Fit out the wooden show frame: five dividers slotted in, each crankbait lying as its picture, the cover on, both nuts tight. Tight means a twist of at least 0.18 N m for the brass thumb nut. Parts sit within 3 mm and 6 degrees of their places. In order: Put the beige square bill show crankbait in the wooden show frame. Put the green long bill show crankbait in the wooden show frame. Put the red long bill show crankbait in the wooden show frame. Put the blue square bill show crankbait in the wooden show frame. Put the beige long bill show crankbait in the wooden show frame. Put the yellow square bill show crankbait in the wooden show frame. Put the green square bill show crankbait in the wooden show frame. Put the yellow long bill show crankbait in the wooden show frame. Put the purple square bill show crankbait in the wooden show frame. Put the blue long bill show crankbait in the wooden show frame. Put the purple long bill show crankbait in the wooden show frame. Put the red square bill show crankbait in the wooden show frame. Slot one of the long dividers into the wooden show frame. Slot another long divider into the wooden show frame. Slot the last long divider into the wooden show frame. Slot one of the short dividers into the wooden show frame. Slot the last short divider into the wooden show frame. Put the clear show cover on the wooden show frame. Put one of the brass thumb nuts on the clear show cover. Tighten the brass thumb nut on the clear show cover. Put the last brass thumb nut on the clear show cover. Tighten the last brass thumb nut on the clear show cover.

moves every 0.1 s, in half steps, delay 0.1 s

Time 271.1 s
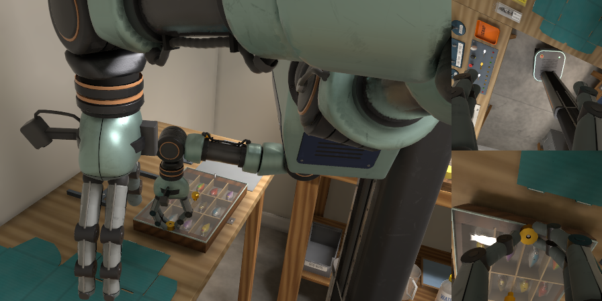C527 R474676485500600500401500512013t500485645i512516646m488515646e553619482 L475574345500600500503500600126t500575645i512426647m488426647e535502294

R500498500500540500500
R500498500500540500500
R500498500500540500500
R500498500500540500500
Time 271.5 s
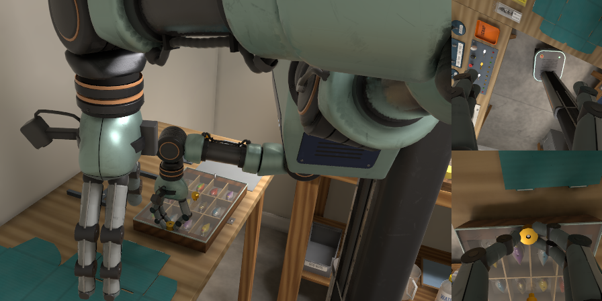C527 R474676484500600500409500541013t500485645i512515646m488515646e553619482 L475574345500600500503500600126t500575645i512426647m488426647e535502294

R500498500500542500500
R500498500500542500500t500524487i500483493
R500498502500540500500
R500498502500526500500
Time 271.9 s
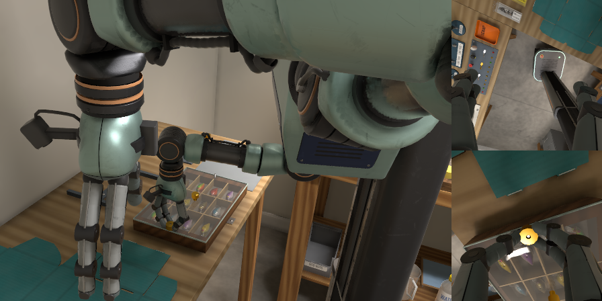C527 R474676484500600500424500566014t500484645i512515646m488516646e553619481 L475574345500600500503500600126t500575645i512426647m488426647e535502294

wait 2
Rt500519491i500487495m500485494
Rt500507498i500496499m500495499
Rt500499500i500501500m500501500
Rt500498500i500502500m500502500
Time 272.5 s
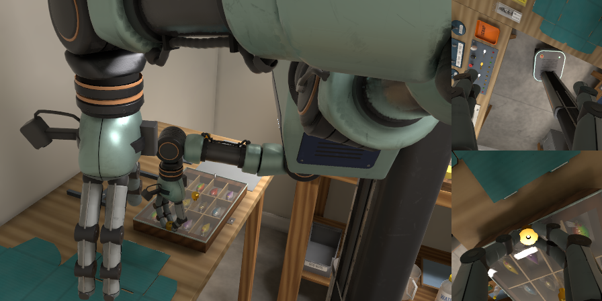C527 R473676484500600500432500573015t500483645i512515646m488516646e553619481 L475574345500600500503500600126t500575645i512426647m488426647e535502294

Rt500497500i500504500m500503500
Rt500497500i500505500m500504500
Rt500494500i500508500m500506500
Rt500493500i500506500
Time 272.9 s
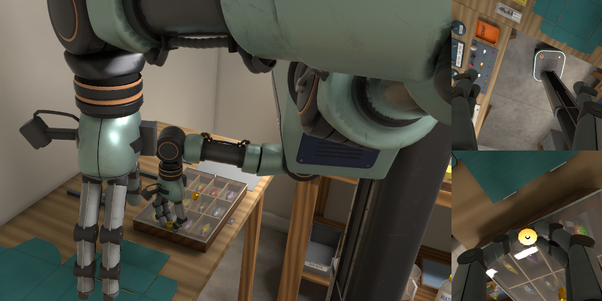C527 R473676484500600500432500574023t500479645i512519646m488520646e553619481 L475574345500600500503500600126t500575645i512426647m488426647e535502294

Rt500495500
Rt500498500
R502496502
R502476502
